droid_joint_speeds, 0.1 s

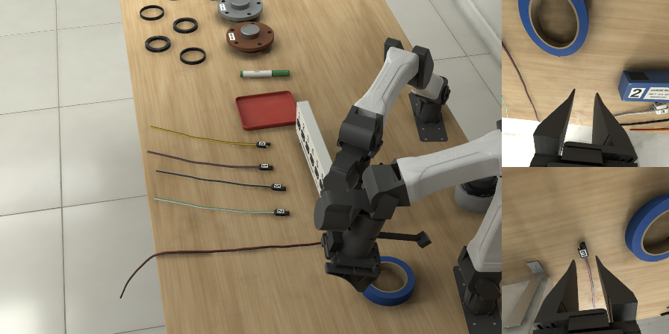R joints 59 48 54 72 92 48, 276 113 44, 8 7 -99, -19 98 6, 35. L joints -6 -9 115 60 88 -3, 309 322 109, 25 -1 -97, -4 100 -2, 35. Camera 517 1321 1325, 0 -74 -68, -100 1 -1

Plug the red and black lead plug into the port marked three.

[0.01, 0.11, 0.00, -0.18, 0.17, -0.15, 0.53, 0.00, 0.00, 0.00, 0.00, 0.00, 0.00, 0.54]
